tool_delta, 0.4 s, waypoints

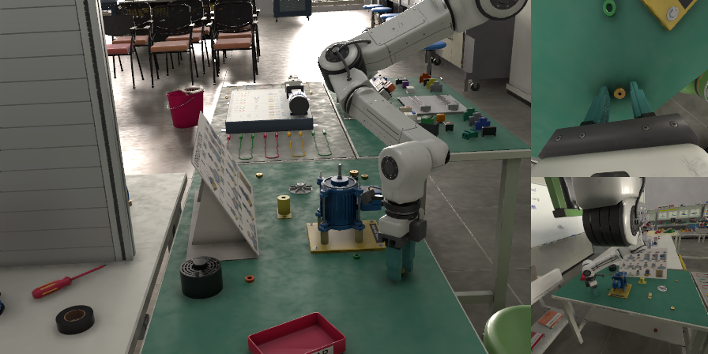R 239 617 1065, 0 100 -1, 66 1 75, 37. Base. Camera 1369, -2 36 93, 100 5 0

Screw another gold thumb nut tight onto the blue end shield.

R500500500500500500463
